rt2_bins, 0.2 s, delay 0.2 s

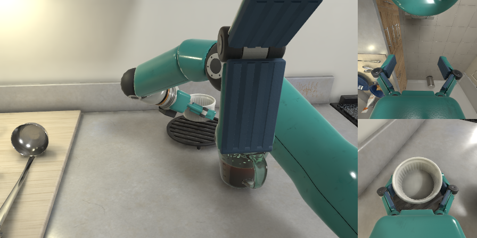R 187 -772 78, -75 -42 -51, -49 87 0, 87. L 303 -35 392, 0 0 -100, 0 100 0, 96. Camera 349 37 477, -11 -88 -47, -99 12 2

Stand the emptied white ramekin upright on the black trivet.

0 128 128 118 128 128 128 50 128 128 128 128 128 128 0
